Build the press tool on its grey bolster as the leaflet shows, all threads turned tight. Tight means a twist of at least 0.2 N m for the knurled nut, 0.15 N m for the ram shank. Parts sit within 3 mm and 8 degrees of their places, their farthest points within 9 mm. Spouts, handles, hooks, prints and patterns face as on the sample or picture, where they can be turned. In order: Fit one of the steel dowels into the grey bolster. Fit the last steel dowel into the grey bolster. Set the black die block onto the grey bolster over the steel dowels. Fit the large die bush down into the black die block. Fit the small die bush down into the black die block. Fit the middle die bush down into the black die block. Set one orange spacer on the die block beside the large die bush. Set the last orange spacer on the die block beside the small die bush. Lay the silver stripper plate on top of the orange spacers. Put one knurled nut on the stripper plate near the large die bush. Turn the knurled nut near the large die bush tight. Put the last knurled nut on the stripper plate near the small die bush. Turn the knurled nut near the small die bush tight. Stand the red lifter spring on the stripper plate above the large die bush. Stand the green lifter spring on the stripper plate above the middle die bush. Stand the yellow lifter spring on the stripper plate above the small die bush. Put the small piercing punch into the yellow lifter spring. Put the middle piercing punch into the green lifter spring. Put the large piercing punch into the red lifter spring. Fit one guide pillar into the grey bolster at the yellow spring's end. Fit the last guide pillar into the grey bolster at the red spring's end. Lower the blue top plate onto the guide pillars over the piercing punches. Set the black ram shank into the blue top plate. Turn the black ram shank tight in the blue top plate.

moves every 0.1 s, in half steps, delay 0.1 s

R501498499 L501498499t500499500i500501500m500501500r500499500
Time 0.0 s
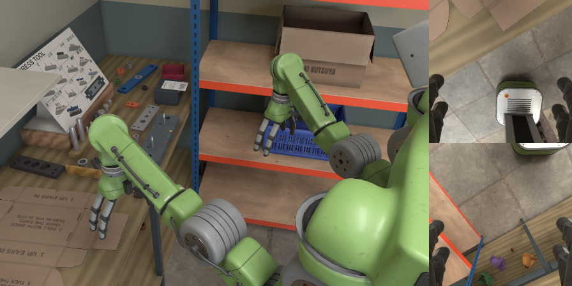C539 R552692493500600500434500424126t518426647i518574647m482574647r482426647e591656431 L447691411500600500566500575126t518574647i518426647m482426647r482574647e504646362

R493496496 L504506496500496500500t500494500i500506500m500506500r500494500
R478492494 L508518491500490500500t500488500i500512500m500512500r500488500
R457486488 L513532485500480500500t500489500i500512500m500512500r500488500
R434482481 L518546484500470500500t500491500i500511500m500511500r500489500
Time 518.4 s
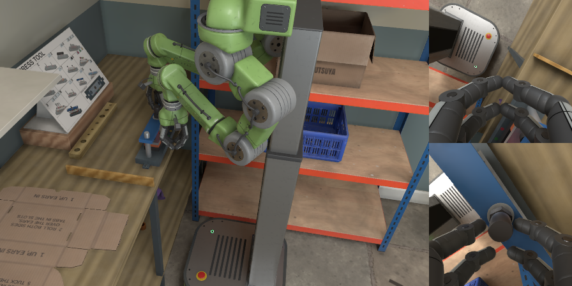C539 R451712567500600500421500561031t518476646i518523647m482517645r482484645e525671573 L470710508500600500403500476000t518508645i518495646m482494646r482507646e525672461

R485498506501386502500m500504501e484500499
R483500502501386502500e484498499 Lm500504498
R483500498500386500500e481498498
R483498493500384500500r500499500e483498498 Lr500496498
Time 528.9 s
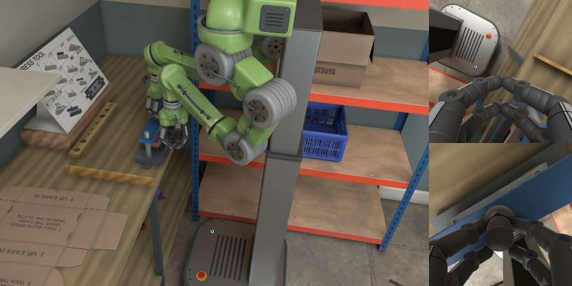C539 R452716560500600500568500574024t519479647i518520647m482515646r482485646e525676573 L470710508500600500403500476000t518508645i518495646m482494646r482507646e526672461

R489500492500594500500t500519492i500474488m500480490r500520490
R486498494500610500500t500522491i500473487m500485492r500514493
R483498498500612500500i500473488
R483498502500612500500m500486494
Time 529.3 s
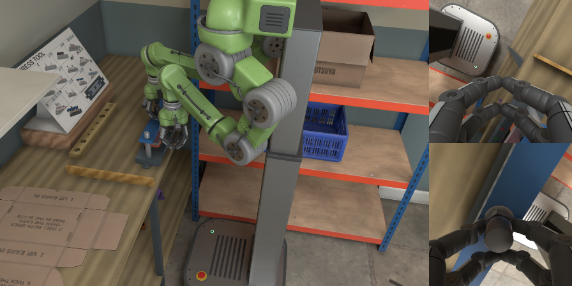C539 R450717558500600500597500524022t519480646i518518646m482505641r482494641e523673573 L470710508500600500403500476000t518508645i518495646m482494646r482507646e526672461

R485498506500612500500t500520492
R487498509501612502500
R489498513501612502500
R492498515500612500500
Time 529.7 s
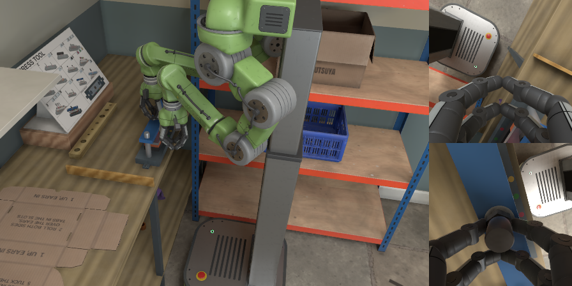C539 R446717559500600500584500445022t519480646i518519646m482505642r482494642e521668572 L470710508500600500403500476000t518508645i518495646m482494646r482507646e526672461

R493498517500612500500
R498498519500612500500
R501498520501612502500
R505498518500612500500
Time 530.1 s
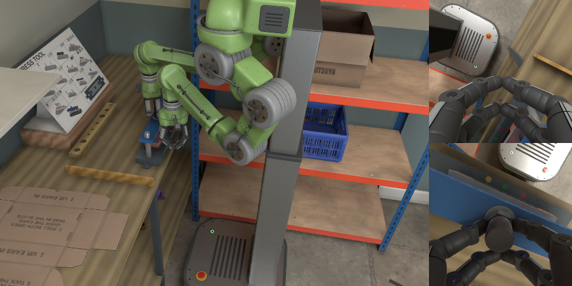C539 R444717563500600500506500400022t519481646i518519646m482505642r482494642e520664573 L470710508500600500403500476000t518508645i518495646m482494646r482507646e526672461

R509498518500612500500
R513498516500612500500
R514498513500612500500
R517498511500612500500i500471487m500487492
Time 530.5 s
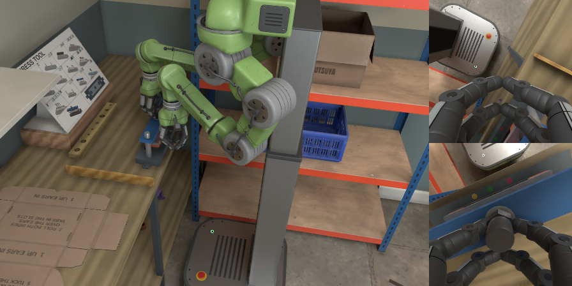C539 R445717566500600500439500421022t519481646i518519646m482505642r482494642e521664573 L470710508500600500403500476000t518508645i518495646m482494646r482507646e526672461

R520498508500612500500
R520500503500612500500
R521498501500606500500
R517498498500582500500
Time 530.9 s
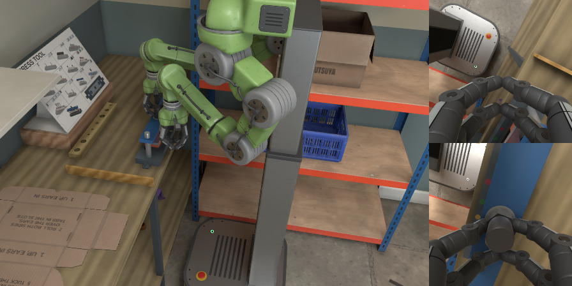C539 R449717568500600500400500502022t519481646i518519646m482505642r482494642e526665573 L470710508500600500403500476000t518508645i518495646m482494646r482507646e526672461

R512498496500558500500
R510498497500546500500
R507498496500544500500
R507498496500542500500
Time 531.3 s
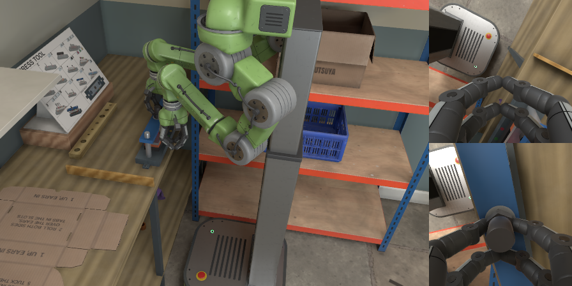C539 R451717567500600501410499544022t519481646i518519646m482505642r482494642e527665573 L470710508500600500403500476000t518508645i518495646m482494646r482507646e526672461

R509498495498542501500
R509498495498542501500
R507498496499544498500
R506498495499544498500
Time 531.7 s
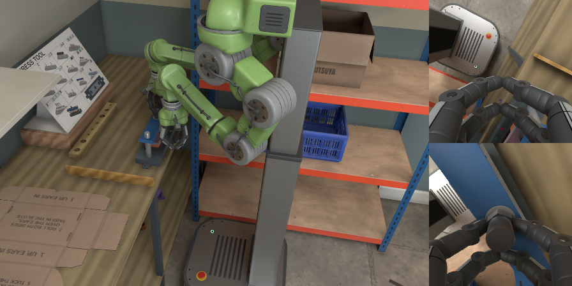C539 R452717566500600500428500570022t518481646i518519647m482505642r482494642e528664573 L470710508500600500403500476000t518508645i518495646m482494646r482507646e526672461

R506498495500542500500
R501500502500490500500
hold
Ri499470486m500487493
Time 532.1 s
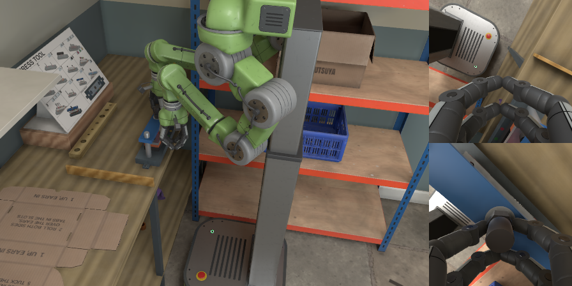C539 R452717566500600500434500575023t518481647i518520647m482505642r482494642e528665573 L470710508500600500403500476000t518508645i518495646m482494646r482507646e526672461

Ri499470486
Ri499470485
R502500499500506500500i499470485
R504500498500520500500i499470486e503502501
R504500495500530500500i498470486e503506501
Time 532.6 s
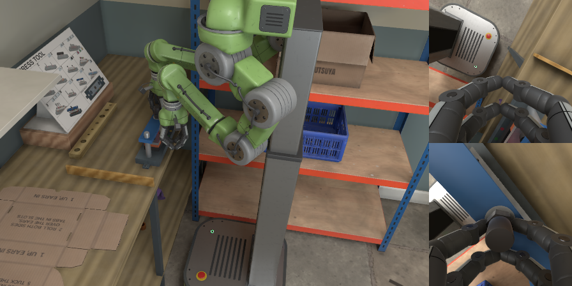C539 R452717566500600500436500577023t518480647i518520647m482505642r482494642e528665574 L470710508500600500403500476000t518508645i518495646m482494646r482507646e526672461

R504500498500522500500i498470486
Ri498470486
Ri498470486
Ri498470486
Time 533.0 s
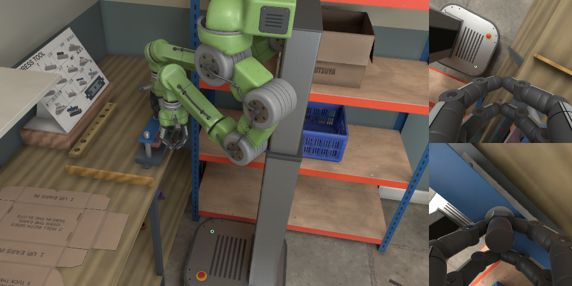C539 R452717566500600500444500583024t517480647i518520647m482505642r482494642e528666574 L470710508500600500403500476000t518508645i518495646m482494646r482507646e526672461

Rt500493499i500501499
Rt500490499i500506500
hold
R502498499t500489500i500507500
Rt501496501i500507500
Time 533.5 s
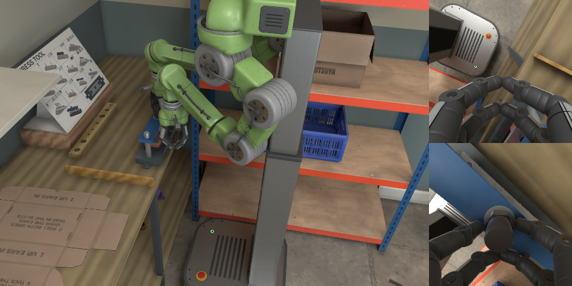C539 R453717566500600500445500584036t517472646i518524647m482505642r482494642e528666574 L470710508500600500403500476000t518508645i518495646m482494646r482507646e525672461

Rt501500501i500504500
Rt501503501
Rt501503500
hold
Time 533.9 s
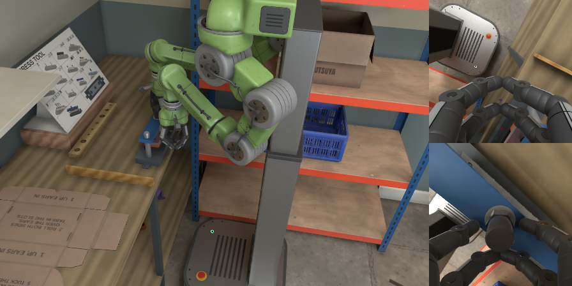C539 R453717566500600500446500584044t518470647i518530647m482505642r482494642e528666574 L470710508500600500403500476000t518508645i518495646m482494646r482507646e525672461

Li500503498
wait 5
R500502500
hold
hold
R502498499
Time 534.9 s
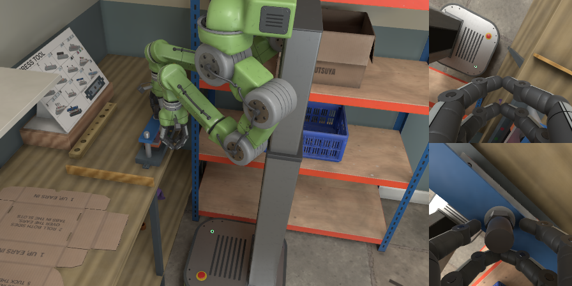C539 R453717566500600500446500584043t518470646i518530647m482505642r482494642e528666574 L470710508500600500403500476000t518508645i518495646m482494646r482507646e525672461

Re503490501
R500488500
R500476500
R500462500
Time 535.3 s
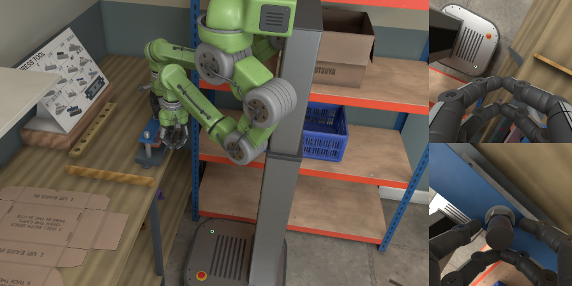C539 R453714566500600500446500584043t518470646i518530647m482505642r482494642e528664574 L470710508500600500403500475000t518508645i518495646m482494646r482507646e526672461

R500454500
R502454499 Li500504499
R502460499
R500474500
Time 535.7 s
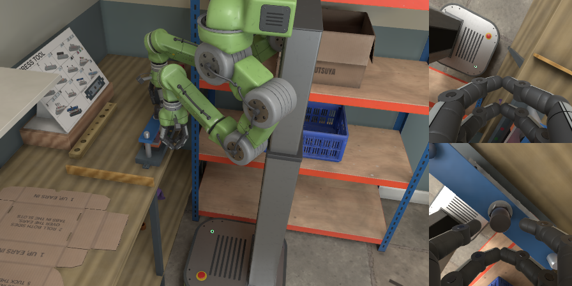C539 R453706566500600500446500584043t518471646i518530647m482505642r482494642e527664573 L470710508500600500403500476000t518508645i518495646m482494646r482507646e526672461

hold
hold
hold
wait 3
R499498498500492500500t500501500i500499500m500517504r500483504e496510500
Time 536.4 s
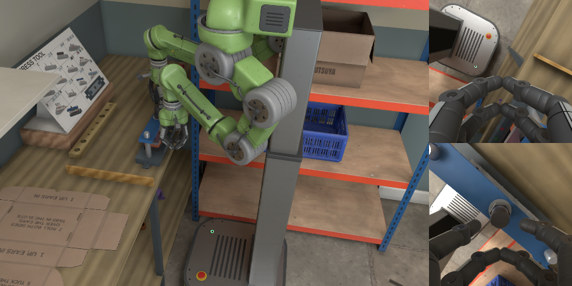C539 R453704566500600500446500584043t518471646i518530647m482505642r482494642e525664573 L470710508500600500403500476000t518508645i518495646m482494646r482507646e526672461

R498498496500480500500t500495500i500505500m500530505r500471505e491518500 Le500500500
R495496496500466500500t500493500i500506500m500530504r500470504
R493496495500454500500t500494500m500520502r500481502
R491496496500444500500
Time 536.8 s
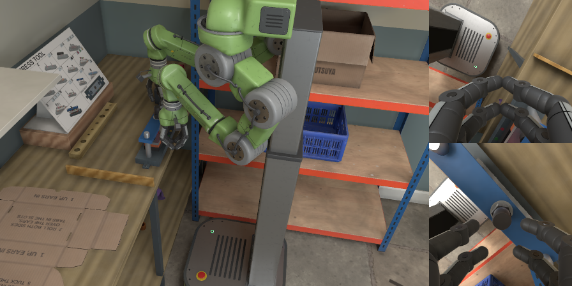C539 R452704565500600500434500576050t518467646i518533647m482528646r482472646e524667573 L470710508500600500403500476000t518508645i518495646m482494646r482507646e526672461

R490498494500440500500m500503500
R492506493500440500500
R492518493500442500500
R493540495500458500500
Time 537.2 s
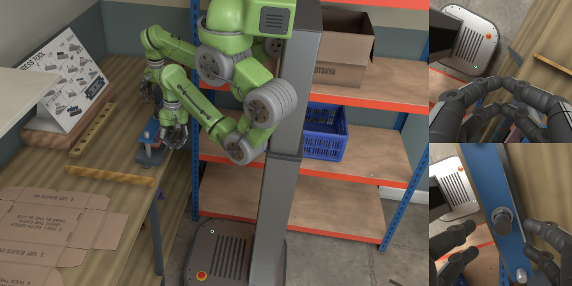C539 R450704564500600500407500536055t518464646i518535647m482536647r482464647e521670573 L470710508500600500403500476000t518508645i518495646m482494646r482507646e526672461

R496556497500474500500e503534501 Le500498500
R499552498e510520502
R500538500e510512502
R501520502e507506501
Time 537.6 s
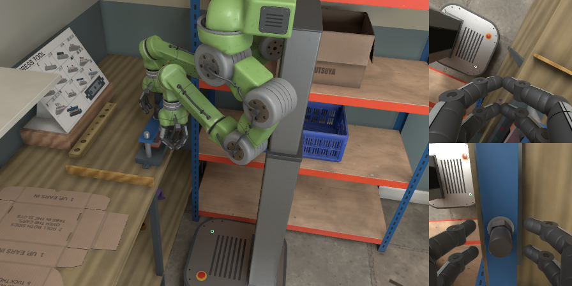C539 R449715563500600500402500520055t518464646i518535647m482536647r482464647e521675573 L470710508500600500403500476000t518508645i518495646m482494646r482507646e526672461

R503506501e504504500 Le500498500
R502500499500498500500
hold
hold
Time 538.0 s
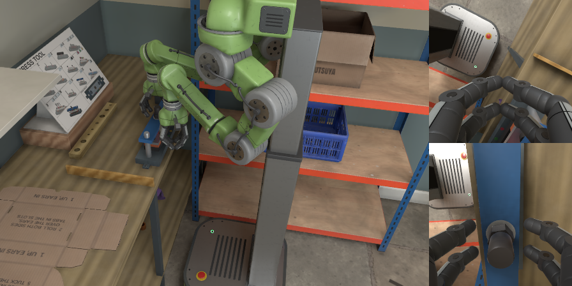C539 R449716563500600500402500519055t518464646i518535647m482536647r482464647e522675573 L470710508500600500403500476000t518508645i518495646m482494646r482507646e526671461

hold
hold
R502510499
R502520499
R501522502
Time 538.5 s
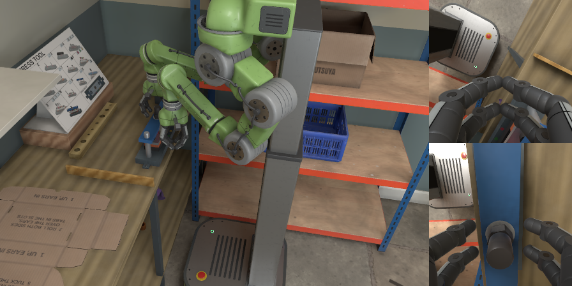C539 R449717563500600500402500519055t518464646i518535647m482536647r482464647e522676573 L470710508500600500403500476000t518508645i518495646m482494646r482507646e526671461

R501518502
R500512500
hold
hold
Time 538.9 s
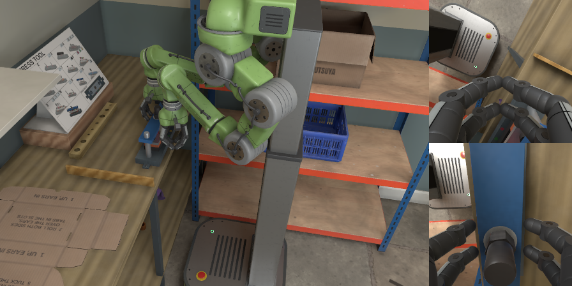C539 R449721563500600500402500519055t518464646i518535647m482536647r482464647e522678573 L470710508500600500403500476000t518508645i518495646m482494646r482507646e526671461

R503498501
Rt500503500i500497500m500497500r500503500
R502500499t500508500i500495500m500492500r500505500
R500502500t500505500i500495500m500494500r500505500
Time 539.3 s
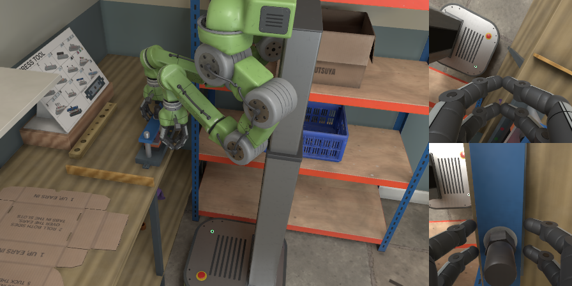C539 R449721563500600500402500519050t518467647i518533647m482534647r482466647e522678573 L470710508500600500403500476000t518508645i518495646m482494646r482507646e526671461

Rt500505500i500495500m500495500r500505500
Rt500499500i500499500m500501500r500501500
Rt500512497i500485496m500484496r500516496
Rt500523493i500469489m500468489r500532489
Rt500532488i500458481m500457481r500542481
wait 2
R500498500499498503500t500530488
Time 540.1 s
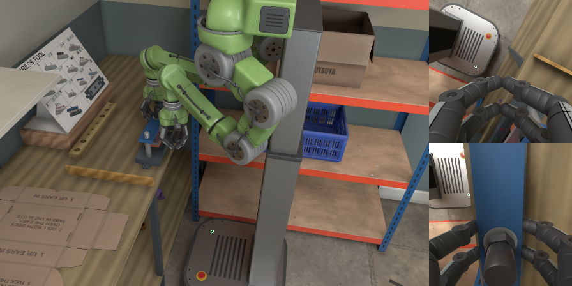C539 R449722563500600500402500519043t518470646i518529646m482529646r482470646e522678573 L470710508500600500403500476000t518508645i518495646m482494646r482507646e526671461

R497498499
R497498499500498500500
hold
hold
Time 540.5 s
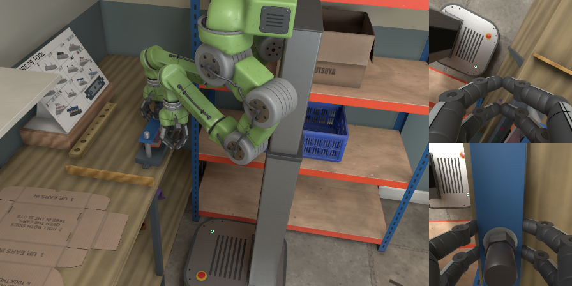C539 R448722563500600500402500518043t518470646i518529646m482529646r482470646e522678573 L470710508500600500403500476000t518508645i518495646m482494646r482507646e526671461

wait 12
R496498497500496500500
hold
hold
hold
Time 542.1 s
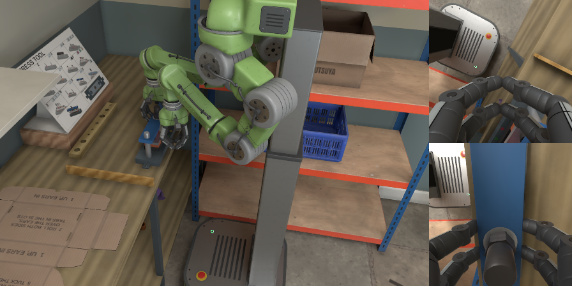C539 R448722563500600500401500517043t518470646i518529646m482529646r482470646e522678573 L470710508500600500403500476000t518508645i518495646m482494646r482507646e526671461

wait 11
Rt500517495i500476493m500476493r500524493
R500496500500500500500t500502500i500497500m500497500r500503500
Rt500499500i500501500m500501500r500499500
Rt500499500i500501500m500501500r500499500
Rt500499500i500502500m500501500r500499500
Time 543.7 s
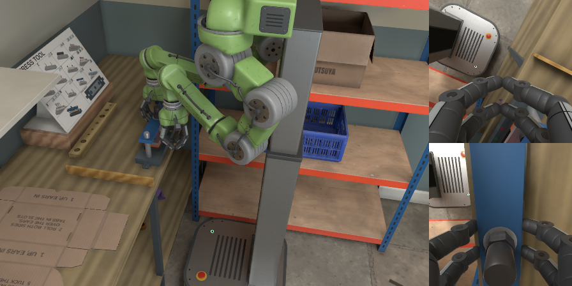C539 R448721563500600500401500517048t518467647i518531647m482531647r482467647e522678573 L470710508500600500403500476000t518508645i518495646m482494646r482507646e526671461

R502498499t500499500i500502500m500502500r500499500
R502490499t500497500i500503500m500504500r500497500
R502480499m500503500
R503476501i500502500m500503500
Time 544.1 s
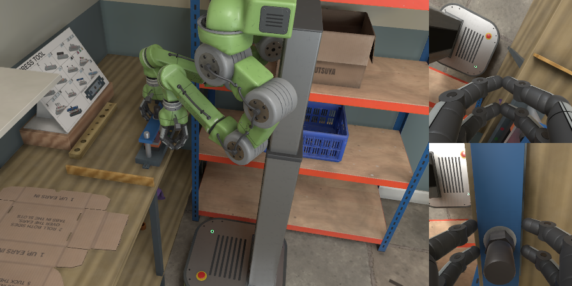C539 R448720563500600500401500517052t518466647i518533647m482534647r482466647e522677573 L470710508500600500403500476000t518508645i518495646m482494646r482507646e526671461

R501476502i500502500
R500484500
hold
hold
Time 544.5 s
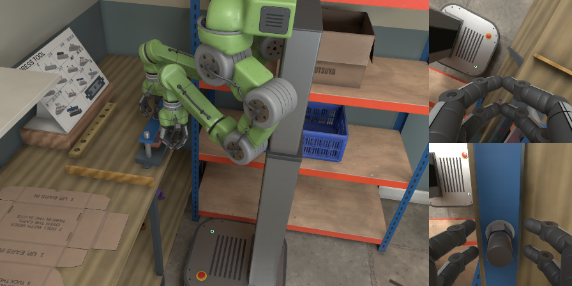C539 R448716563500600500401500517055t518464647i518535646m482535647r482464647e521675573 L470710508500600500403500476000t518508645i518495646m482494646r482507646e526671461

hold
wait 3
R503488501e504484500 Lt500501500i500500499m500500499r500499499
R503474501 Lt500510501i500489501m500490501r500510501
R500458500 Lt500520501i500476501m500478501r500521501
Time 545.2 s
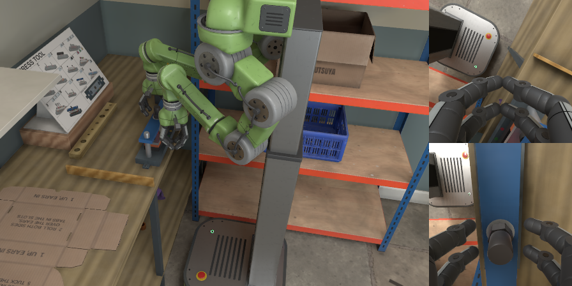C539 R448713563500600500401500517055t518464647i518535646m482536647r482464647e521672573 L470710508500600500403500476002t518511646i518494646m482492646r482508646e526671461

R502450499 Lt500521501i500474501m500476501r500523501
R500452500
R501466502 Lm500492500
R503482501 Lt500501500i500497500
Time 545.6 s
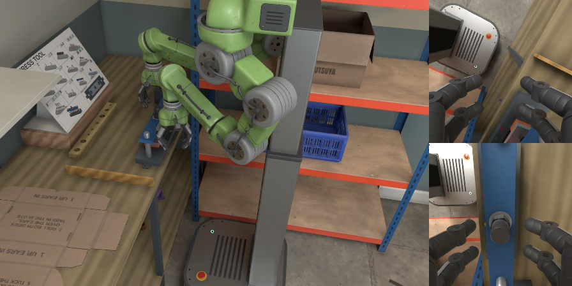C539 R448704563500600500401500517055t518464647i518536646m482536647r482464647e520666573 L470710508500600500403500476047t518532647i518469647m482469647r482530647e526671461

hold
R500500500 Li500501500
hold
Lt500499500i500501499r500499500
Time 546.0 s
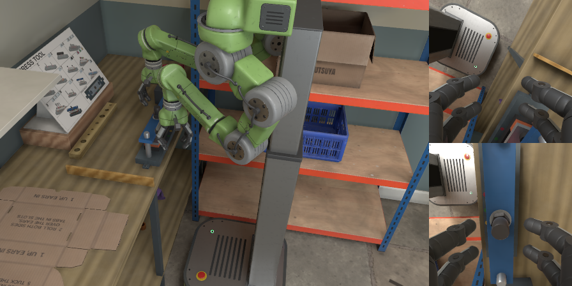C539 R448704563500600500401500517055t518464647i518536646m482536647r482464647e520665573 L470710508500600500403500476046t518531647i518469647m482469647r482531647e526671461

hold
L501498502
hold
L501500502
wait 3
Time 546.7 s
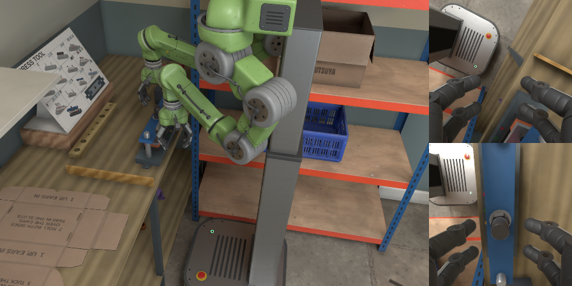C539 R448704563500600500401500517055t518464647i518536646m482536647r482464647e520665573 L470710509500600500403500476045t518531647i518469646m482469647r482531647e525671461

R502488499498500505500
R502474499498500510500
R504456500498500514500
R504448500498500519500
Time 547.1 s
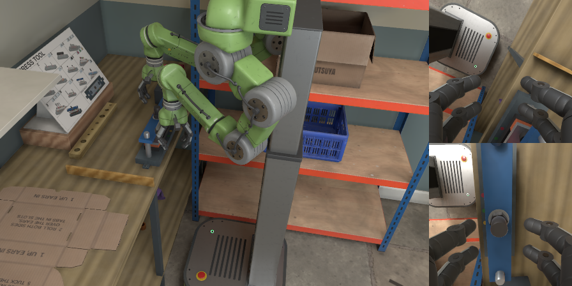C539 R448700563496600499402496517055t518464647i518536646m482536647r482464647e522665573 L470710509500600500403500476045t518531647i518469646m482469647r482531647e525671461

R504454500499500516500
R503466501498500510500
R501482502498500505500
hold
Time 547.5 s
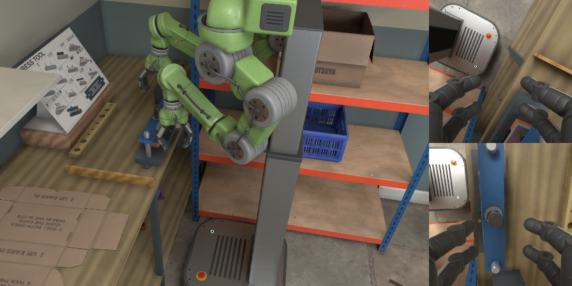C539 R448691563485599498403486517055t518464647i518536646m482536647r482464647e525664573 L470710509500600500403500476045t518531647i518469646m482469647r482531647e525671461

R500500500
hold
hold
hold
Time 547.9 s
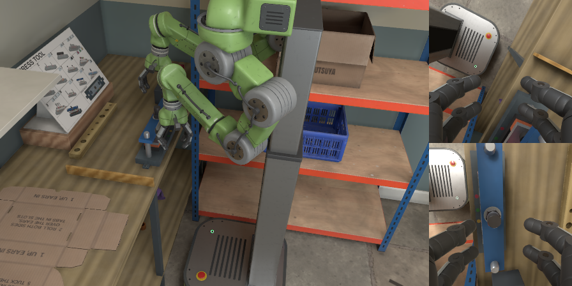C539 R448691563485599498403485517055t518464647i518536646m482536647r482464647e526664573 L470710509500600500403500476045t518531647i518469646m482469647r482531647e525671461

hold
hold
hold
hold
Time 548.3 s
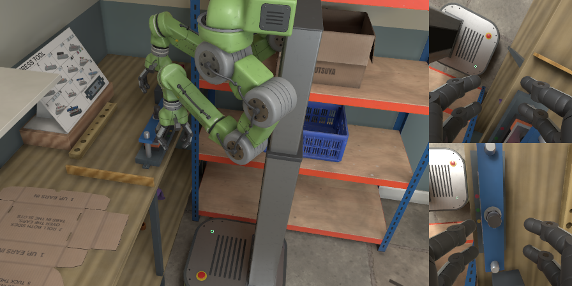C539 R448691563485599498403485517055t518464647i518536646m482536647r482464647e526664573 L470710509500600500403500476045t518531647i518469646m482469647r482531647e525671461

hold
hold
hold
hold
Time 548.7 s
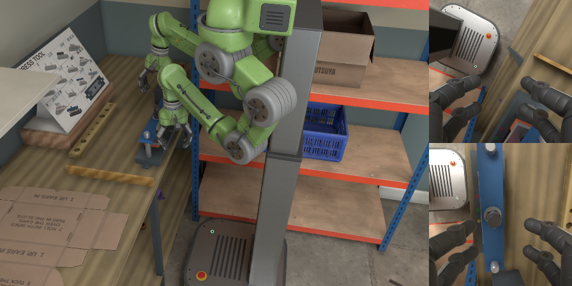C539 R448691563485599498403485517055t518464647i518536646m482536647r482464647e526664573 L470710509500600500403500476045t518531647i518469646m482469647r482531647e525671461

done
